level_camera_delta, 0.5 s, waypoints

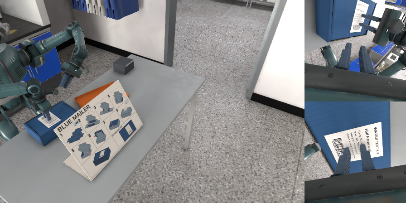R -571 867 873, 0 100 0, 77 0 -64, 22. L -500 767 1022, -47 64 -61, -39 -77 -51, 18. Base. Camera 964, 0 66 76, 100 0 0

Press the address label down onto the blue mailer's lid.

R501502501500500500545 L500501500500500500500
